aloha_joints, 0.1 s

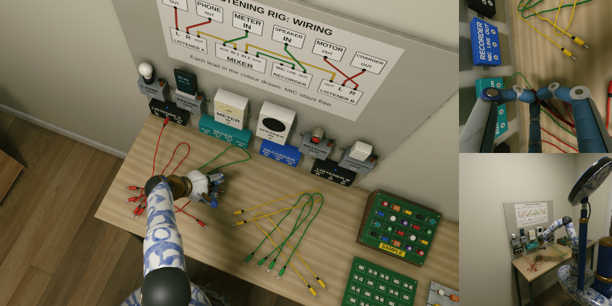R joints 6 16 36 119 114 -52 117, 523 60 137, 50 -42 -76, -53 54 -65, 7, tips 0 -9 130, 12 4 132, -12 6 132. Torso joints 461. Base. Camera 199 -103 1282, 35 13 -93, 38 -92 1
[0.107, 0.280, 0.632, 2.082, 1.993, -0.912, 2.044, 0.05, 0.000, -0.009, 0.130, 0.012, 0.004, 0.132, -0.012, 0.006, 0.132, 0.461, 0.000, 0.000, 0.000]

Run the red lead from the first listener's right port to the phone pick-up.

[0.145, 0.272, 0.718, 2.039, 1.927, -0.826, 1.873, 0.00, 0.000, -0.006, 0.129, -0.004, -0.001, 0.119, 0.004, 0.000, 0.120, 0.461, 0.000, 0.000, 0.000]
